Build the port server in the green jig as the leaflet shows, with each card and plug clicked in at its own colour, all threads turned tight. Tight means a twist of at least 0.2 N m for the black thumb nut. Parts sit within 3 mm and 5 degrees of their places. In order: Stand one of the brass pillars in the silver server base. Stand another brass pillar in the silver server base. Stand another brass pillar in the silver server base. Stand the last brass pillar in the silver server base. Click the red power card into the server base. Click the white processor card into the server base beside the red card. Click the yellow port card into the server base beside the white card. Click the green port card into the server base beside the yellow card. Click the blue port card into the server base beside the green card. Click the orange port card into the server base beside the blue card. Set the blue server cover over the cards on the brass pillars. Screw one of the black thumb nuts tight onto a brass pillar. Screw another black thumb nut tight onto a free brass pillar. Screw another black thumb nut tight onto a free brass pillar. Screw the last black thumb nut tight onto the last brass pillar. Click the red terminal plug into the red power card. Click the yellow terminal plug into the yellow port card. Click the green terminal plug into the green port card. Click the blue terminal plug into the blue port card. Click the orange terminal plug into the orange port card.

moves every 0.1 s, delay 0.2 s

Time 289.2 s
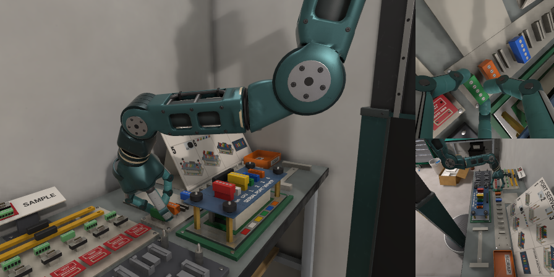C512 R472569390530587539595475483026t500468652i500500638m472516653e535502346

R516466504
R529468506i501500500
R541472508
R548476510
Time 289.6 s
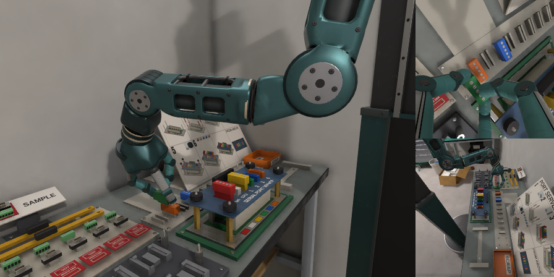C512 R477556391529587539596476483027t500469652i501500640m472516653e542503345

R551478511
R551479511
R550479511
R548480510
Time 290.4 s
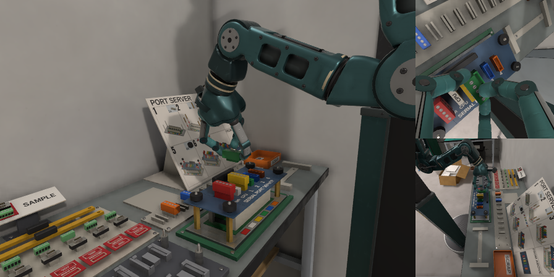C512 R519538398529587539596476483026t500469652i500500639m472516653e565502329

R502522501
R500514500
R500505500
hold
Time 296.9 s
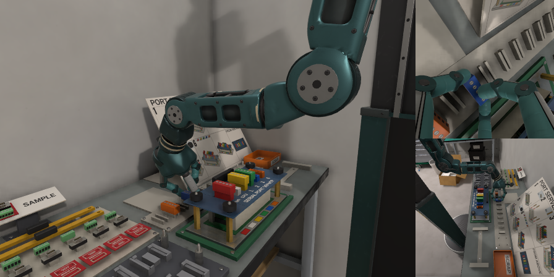C512 R488569411530587540595475483028t500469652i498499637m471516652e542503348

R502467500
R507462500i499500500
R513462498
R521467497
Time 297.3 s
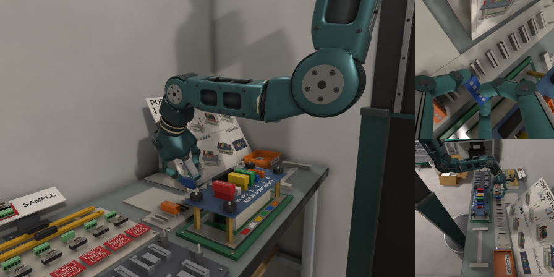C512 R489556411529587540596476483026t500469652i500500640m471516652e544503347

R530474496
R538480495
R544486494
R548491494
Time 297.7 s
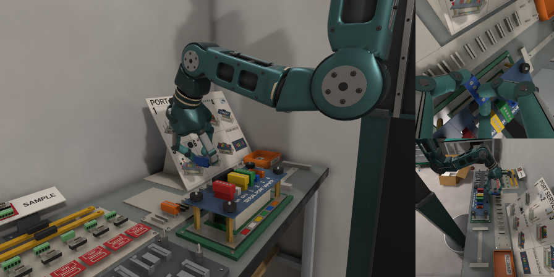C512 R502544409529587540596476483027t500469652i499500639m471516652e552504342

R549492494500501499500
R541496495
R529504496
R516512498
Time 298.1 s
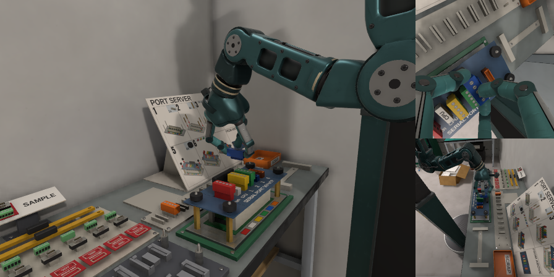C512 R522541406529587539595476483027t500469652i499500639m471516652e561502330

R506518500
R501516500
hold
R500501500
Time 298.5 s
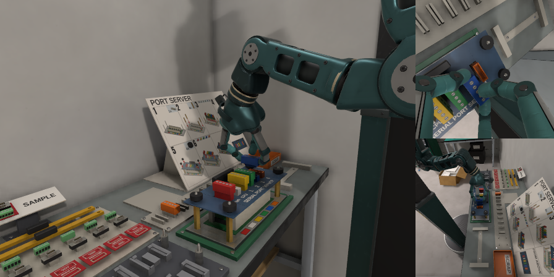C512 R526547405530587539595475483027t500469652i499500639m471516652e563502325

hold
hold
R499503500
R498507501500500499500
R499508501
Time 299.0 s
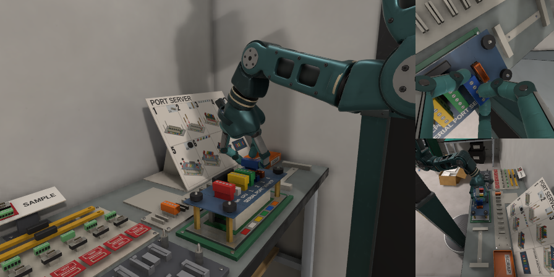C512 R526547405530587539595475483027t500469652i499500639m471516652e563502325

R500507500
R500507499
R500507500
R500511500
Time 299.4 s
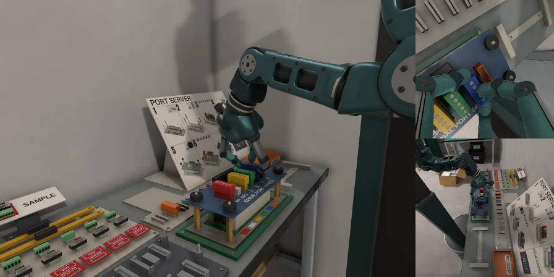C512 R526550405531587540595474483027t500469652i499500639m471517652e563502326

R501514500
R501515499
R500516499
hold
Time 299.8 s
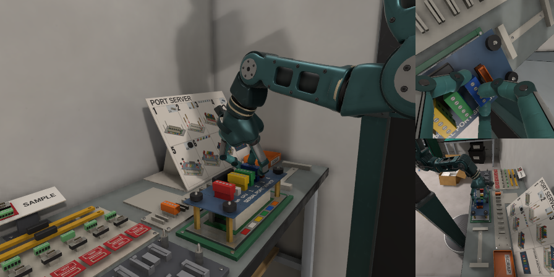C512 R526552406530586541595475482026t500470651i499500639m470517652e563501326

R500513501499500499500
hold
hold
R501503500
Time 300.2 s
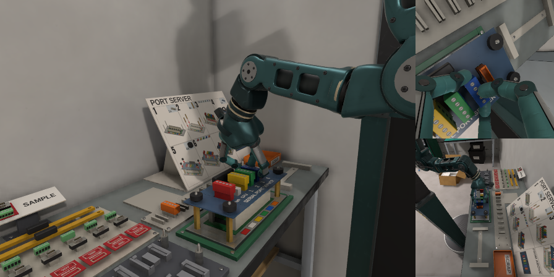C512 R526553405530587540595475483026t500470651i499500639m471517651e563502326

R501497500t500519493i501500501m527485489
R500496501t500507498i500500499m510494498
R500495500t500500499m500500499
Rt500499499i501501500m500500499
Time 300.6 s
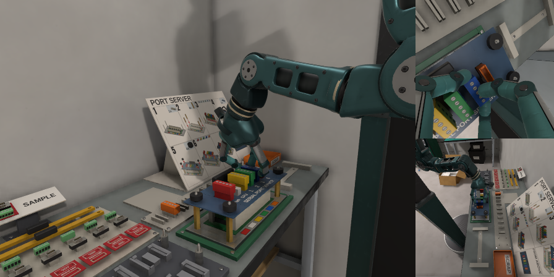C512 R526552405531587539595474483027t500469651i500500639m470517652e563502326

R500496500t500499499i502501501m500500499
R500496500t500499500i503502501m499500500
R500494500t500496500i509505504m496502500
R499487500t500491500i522513509m492504500
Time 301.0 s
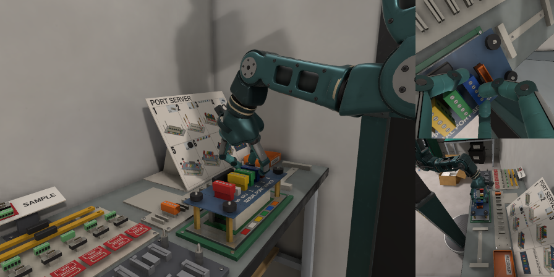C512 R526550405530587540595474483031t500466651i501500639m468518652e563502326

R498481499t500496501i522513510m497502501
R490480498t500497501i521512508m497502501
R479484496t500500501i514508505m500500501
R465493493i509505502m502499500
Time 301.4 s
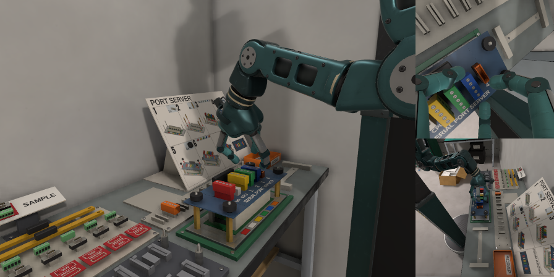C512 R525544405530587540595474483055t500460652i521512649m463521652e563502328

R454502492t500501500i505503501m503498500
R449505491
R449505490i502501501
R449505490500500501500
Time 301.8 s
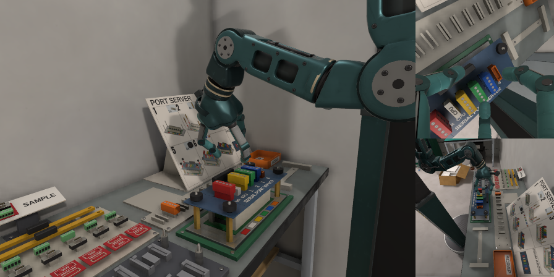C512 R509542403531586540595474483063t500460652i533519652m464521653e557504338

R450505490
R456509491
R463516493
R477527495500500501500
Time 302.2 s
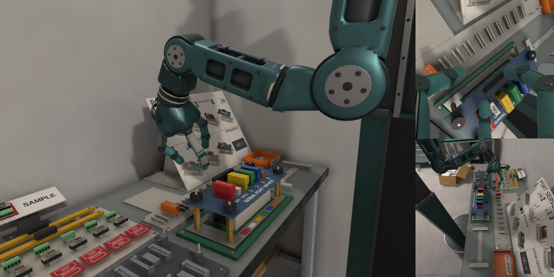C512 R486544399531586540595474482063t500460652i534520653m465520653e543503346

R489534497
R497532499
R500523500
R501512500
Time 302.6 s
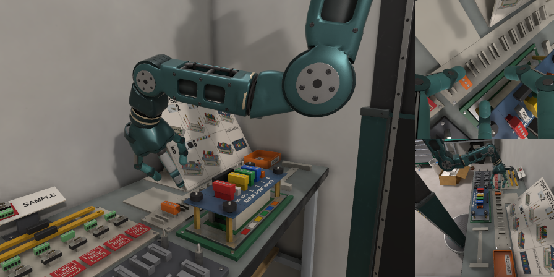C512 R478556397531586540595474482063t500460652i534520653m465520653e538503347

hold
hold
R500500500
R500502500
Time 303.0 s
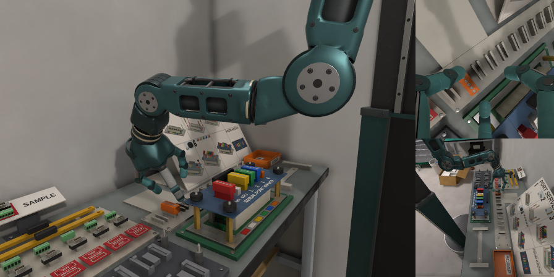C512 R478561397530587540595475482063t500460652i534520653m465520653e539503347

R500509500
R499516500
R500519500
R500517500t500503500i497498500m503498500
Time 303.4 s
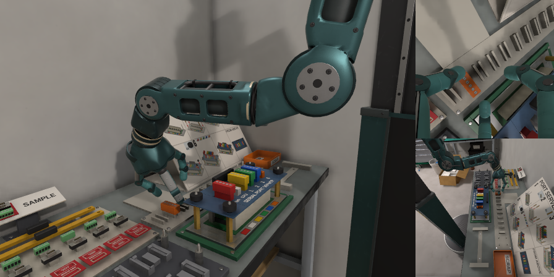C512 R478565397530587540595475482063t500460652i534520653m465520653e538503347

R500510500t500508500i492495500m508495500
R500504500t500512500i489494500m511494500
Rt500512500i489493500m511494500
Rt500504498i494497497m507496497
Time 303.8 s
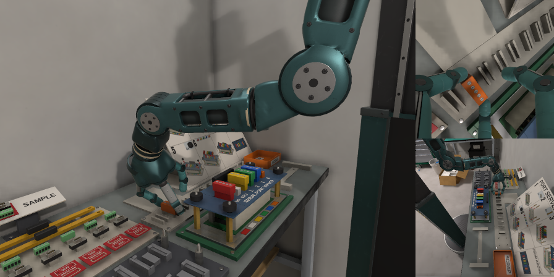C512 R477570397530587540595475482050t500466653i527516653m470517653e537502347

Rt500514494i485491492m521488490
Rt500524488i476486484m532482481
R500499500t500527488i477487485m533481481
R500491500i488493492
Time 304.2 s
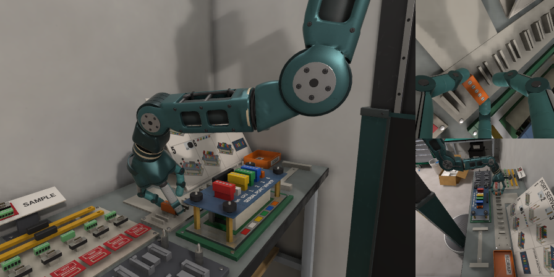C512 R478570397530587540595475482034t500467652i510506645m472516652e537502347

R500480500i499499500
R502469500i503502504
R505462501
R512462503i501500501
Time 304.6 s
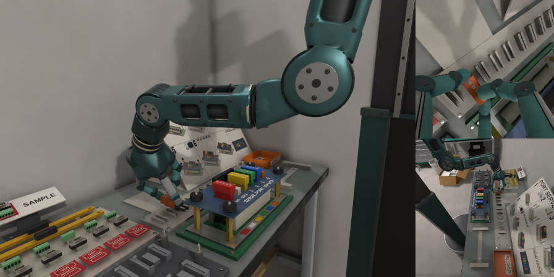C512 R478562397530587540595475482026t500468652i500500639m472516652e539503347

R519465506
R528472509
R537479511
R544487512
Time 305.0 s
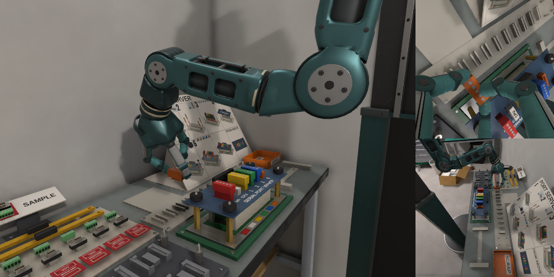C512 R486547399529587540595476483027t500468652i501500640m472516652e545503345

R549492514
R552494515
R551494515
R551494515
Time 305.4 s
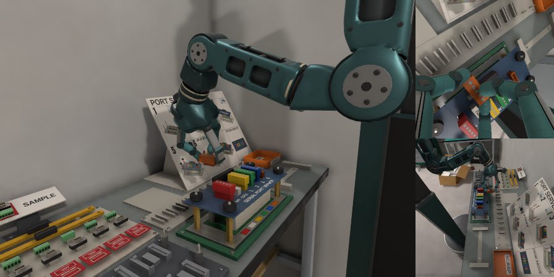C512 R507542405529587540595476483027t500468652i501500640m472516652e556504338

R549495514
R538501511
R525508508
R513515504
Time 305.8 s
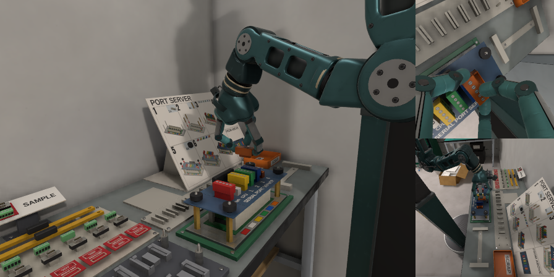C512 R527541410529587540595476483027t500468652i501500640m472516652e559503329

R504518501
R500512500
R500504500
hold
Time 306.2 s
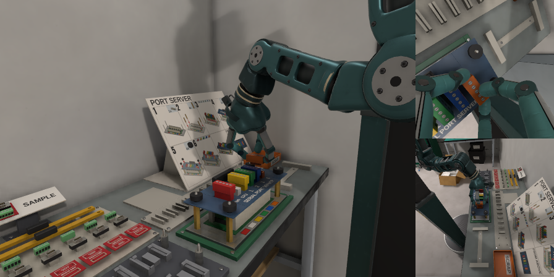C512 R531547411530587540595475482027t500468652i501500640m472516652e559502327

hold
R500503500499501500500
R500507501498502501500
R500508501
R500507500
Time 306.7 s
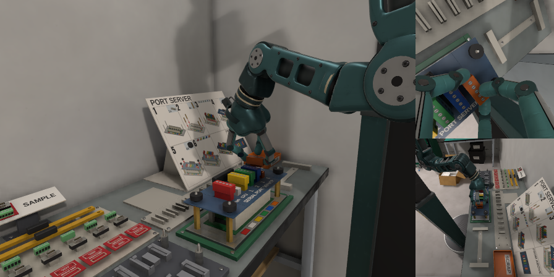C512 R531548411530587539595475482027t500468652i501500640m472516652e559502327

R500507499
R500507499
R501511500
R501515500
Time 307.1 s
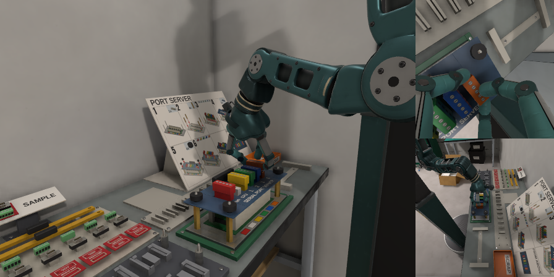C512 R531551411530587538595476481026t500468652i501500640m472516652e559502327

R501515499
R500515499
hold
hold
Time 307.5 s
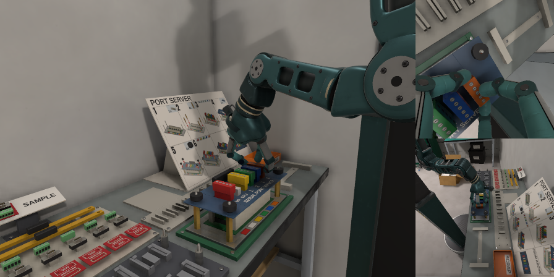C512 R531553411529587539595476481026t500469651i501500640m471516651e559502327

R500504499
R500497499t500518493m526485489
R500496500t500507498m509495497
R500496500t500500499i501500500m500500499
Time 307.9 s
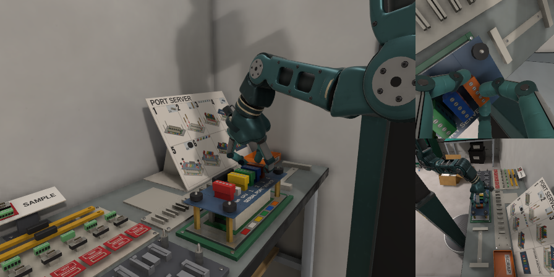C512 R531552411530588538595476481026t500469651i500500640m471516651e559502327

R500495500t500499499i501501500m500500499
R500495500501500500500t500499499i502501500m500500499
R500496500t500499500i503502501m499500500
R500495500t500495500i509505504m496502500
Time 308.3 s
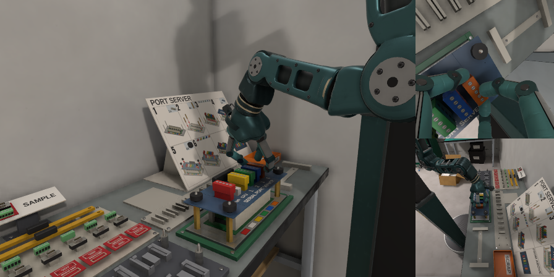C512 R531551411530588538595476481031t500466651i501501640m469518652e559502327

R499486500t500491501i521512509m493504500
R497476499t500495501i522513509m497502500
R487465496t500493501i523514507m495503500
R478458493t500490501i521512504m492505501
